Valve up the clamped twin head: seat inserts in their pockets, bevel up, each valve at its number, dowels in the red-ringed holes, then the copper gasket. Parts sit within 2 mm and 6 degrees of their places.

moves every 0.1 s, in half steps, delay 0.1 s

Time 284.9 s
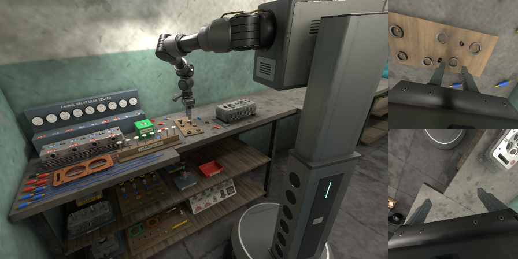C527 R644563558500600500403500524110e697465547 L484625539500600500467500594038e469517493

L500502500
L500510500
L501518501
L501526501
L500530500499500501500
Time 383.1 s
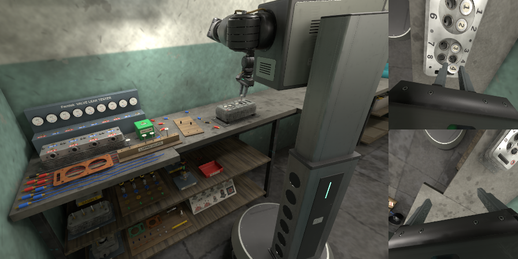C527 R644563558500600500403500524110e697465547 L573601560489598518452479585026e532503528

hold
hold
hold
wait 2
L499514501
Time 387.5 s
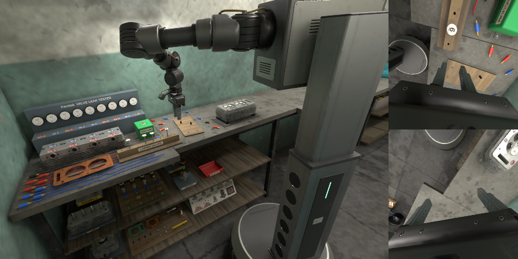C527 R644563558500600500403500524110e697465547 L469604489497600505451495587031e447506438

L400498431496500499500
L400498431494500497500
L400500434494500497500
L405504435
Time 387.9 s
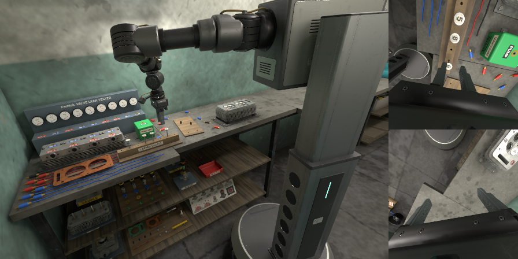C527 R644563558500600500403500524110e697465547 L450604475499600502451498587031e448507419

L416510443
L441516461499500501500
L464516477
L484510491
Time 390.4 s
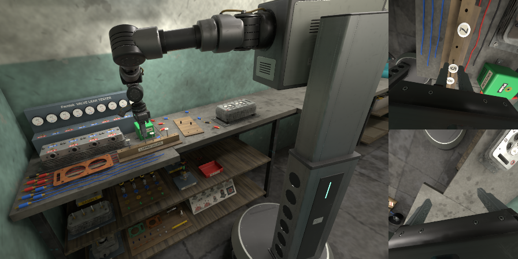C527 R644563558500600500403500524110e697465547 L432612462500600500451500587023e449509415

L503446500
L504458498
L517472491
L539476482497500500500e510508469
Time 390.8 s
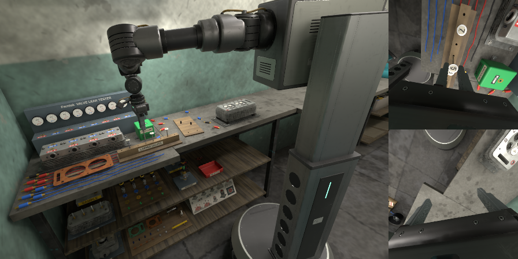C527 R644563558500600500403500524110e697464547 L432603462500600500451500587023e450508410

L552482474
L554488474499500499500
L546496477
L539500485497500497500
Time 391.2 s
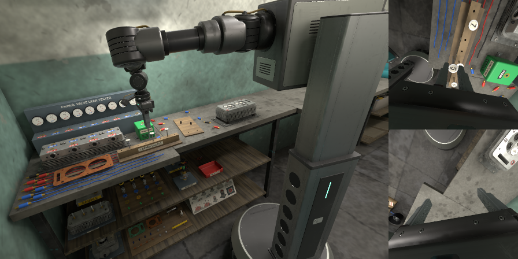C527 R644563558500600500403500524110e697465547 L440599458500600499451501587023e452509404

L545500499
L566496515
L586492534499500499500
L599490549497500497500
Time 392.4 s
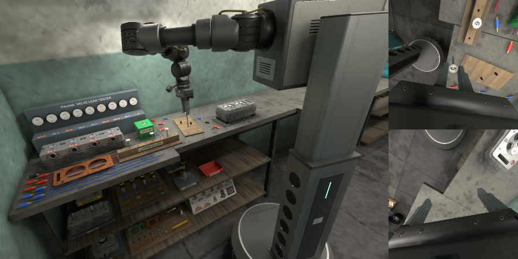C527 R644563558500600500403500524110e697465547 L487595485504600492451509587023e448505449

L585490585e551470636
L585488585497500497500e556470624
L585488585497500497500
L586486584496500496500
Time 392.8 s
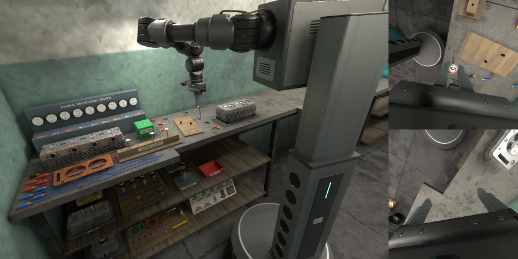C527 R644564558500600500403500524110e697465547 L504593502506599489451513586023e457499476

L585490582
L583490584497500497500
L583490584497500497500
L585490582496500496500e586494578
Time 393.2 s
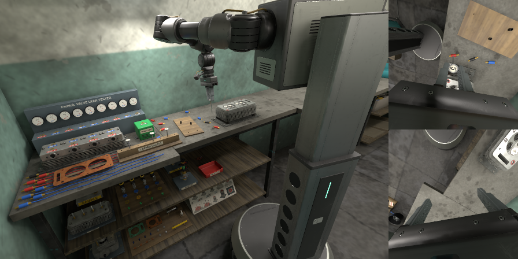C527 R644563558500600500403500524110e697465547 L521591519507599486451516586023e471498496

L585492582496500496500e588494572
L583494581497500497500e591496567
L574502570499500499500
L558510555
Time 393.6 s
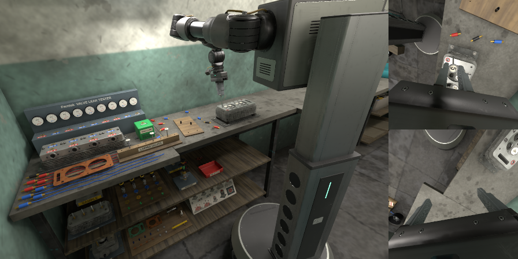C527 R644563558500600500403500524110e697465547 L537589536510598482452520585023e488497511

L536516531500500500500
L517514514
L504512501
hold
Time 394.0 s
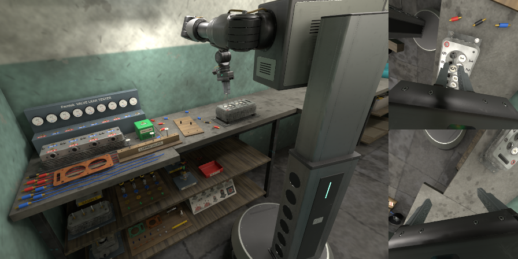C527 R644563558500600500403500524110e697465547 L546592544510598482452521585023e498499518

hold
hold
hold
L500508497
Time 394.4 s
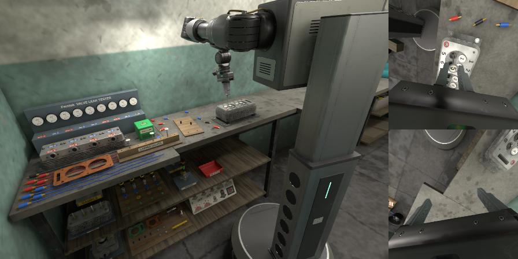C527 R644563558500600500403500524110e697465547 L546593544510598482452521585023e498500518

L500520494
L503532491
L504536493501502499500
L504532493
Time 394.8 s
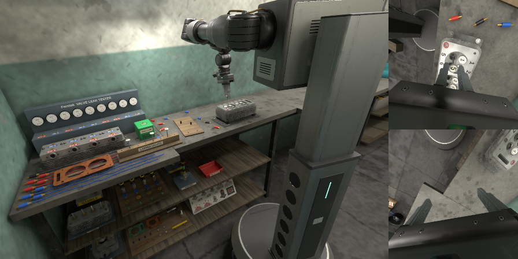C527 R644563558500600500403500524110e697465547 L546596543510598482452521585023e498503518

L503522494
L501514496
L501510499
L501506499
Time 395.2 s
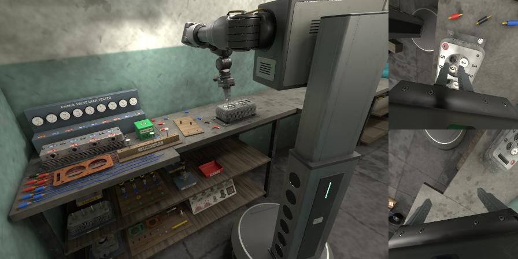C527 R644563558500600500403500524110e697465547 L547601542510598482453520586023e498506518

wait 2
L500500500
hold
L500506497
L501518496
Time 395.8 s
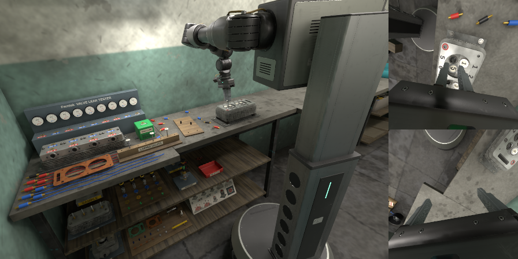C527 R644563558500600500403500524110e697465547 L547602542510598482453520586023e499507518

L503532494
L504544493
L504542493
L504532493
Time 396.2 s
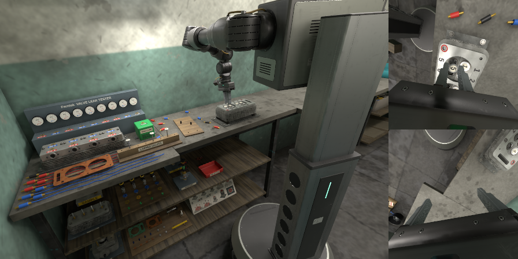C527 R644563558500600500403500524110e697465547 L547608541510598482453521586023e499511518

L501516496500500500510
L500506497500500500505
hold
hold
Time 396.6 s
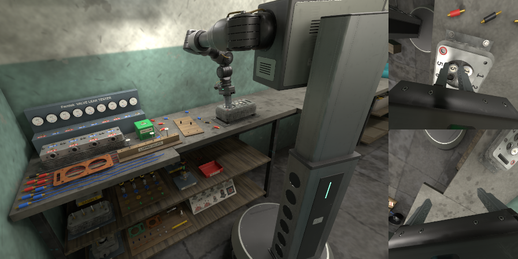C527 R644563558500600500403500524110e697465547 L548612540510598482453521586023e500514518

hold
hold
hold
hold
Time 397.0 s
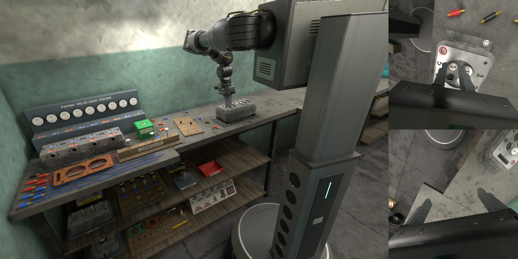C527 R644563558500600500403500524110e697465547 L548612540510598482453521586028e500514518

L500496500
L499488501
L493482499500500500505
L484480493e484478493
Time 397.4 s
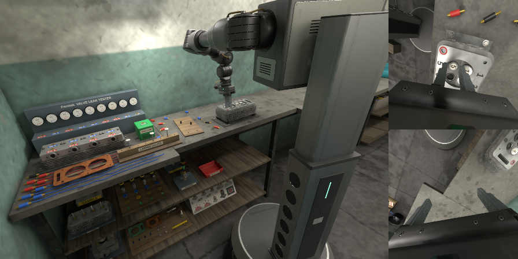C527 R644563558500600500403500524110e697465547 L548611540510598482453520586028e500514518

L465480478
L438480461
L415484445501500501500
L403490436506500503500
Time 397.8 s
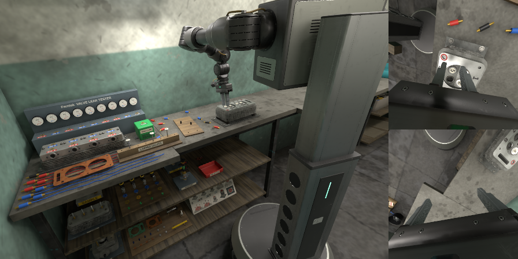C527 R644563558500600500403500524110e697465547 L541607536510598482453520586033e493510514

L400492434509500505500e410480432
L402494432507498504500
L403494431506498503500
L402496432504500504500
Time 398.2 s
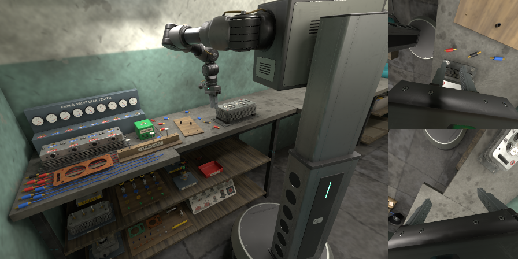C527 R644563558500600500403500524110e697465547 L522605523508599487452515586033e475506500

L400498431504500504500
L400496431504500504500
L402496432506500503500e436490390
L402496432507500504500e447488387
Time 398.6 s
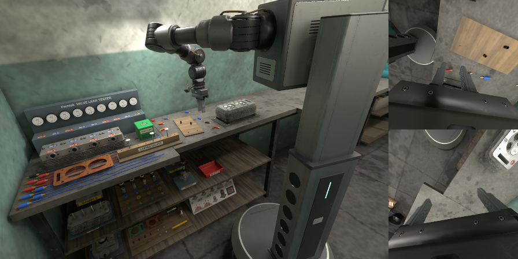C527 R644563558500600500403500524110e697465547 L502605509506599491451511587033e459505480

L402496432
L402496432504500504500
L400496431506500505500
L402498432509500505500
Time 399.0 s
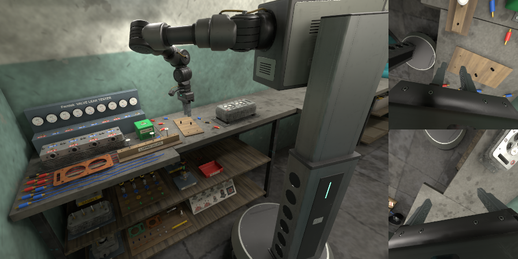C527 R644563558500600500403500524110e697465547 L483604495504600495451506587033e450504456

L403500434509500505500
L410506438
L431512451
L454516467
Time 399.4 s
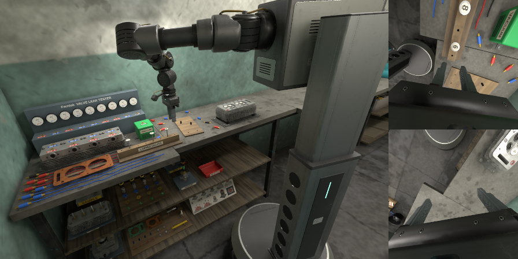C527 R644563558500600500403500524110e697465547 L464604482501600500451500587033e447506431

L476514485
hold
hold
hold
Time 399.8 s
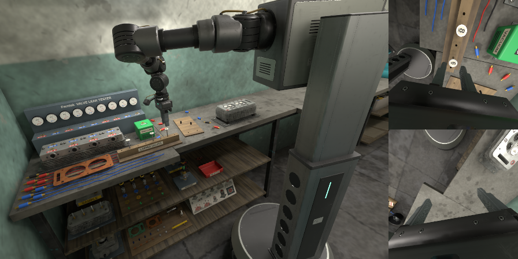C527 R644563558500600500403500524110e697465547 L457607477500600500451501587033e447507425

L501510499
L501522499
L500530500
L501530501501500501500
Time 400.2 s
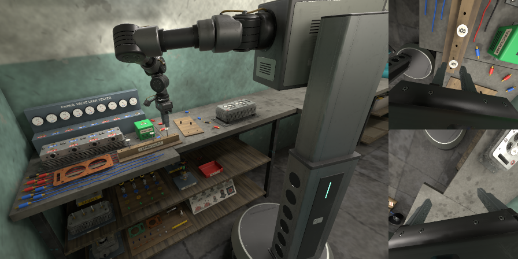C527 R644563558500600500403500524110e697465547 L458609477500600500451500587033e447508426

L501524501
L501516499
hold
L500502500
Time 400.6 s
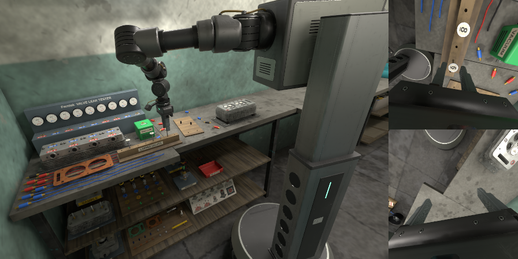C527 R644563558500600500403500524110e697465547 L458614477500600500451500587033e447509428

hold
L500500500500500500468
hold
hold
hold
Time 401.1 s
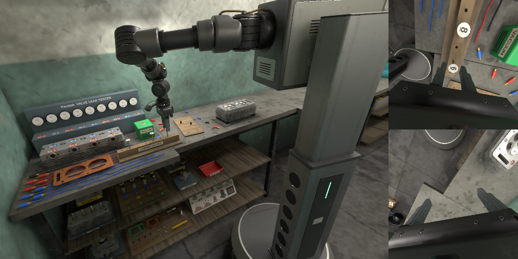C527 R644563558500600500403500524110e697465547 L458614477500600500451500587028e447509428

hold
hold
L500492500
L500480500
L501462501
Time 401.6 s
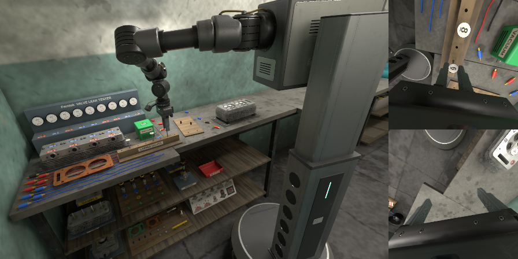C527 R644563558500600500403500524110e697465547 L458613477500600500451500587023e447509428

L501448499
L501446501
L501458501
L512466508
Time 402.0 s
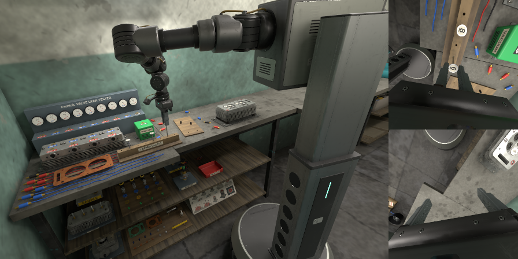C527 R644563558500600500403500524110e697465547 L458605477500600501451499587023e447507424

L529464522
L555464541499500499500
L577466559497500497500
L591476567494500497500
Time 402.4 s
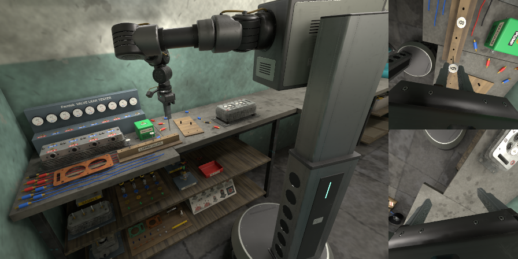C527 R644563558500600500403500524110e697465547 L463597481500600500451500587023e447506428

L598482571493500496500e512478627
L598488571491500495500e522478634
L598490571493500496500e529482629
L597492569494500497500e539486628
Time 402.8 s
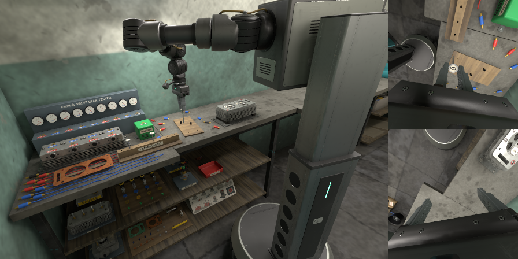C527 R644563558500600500403500524110e697465547 L482593495502600496451505587023e449502452

L598492571496500496500e546488620
L598492571496500496500e557482617
L597494569496500496500e567476613
L595490571494500497500e572478607
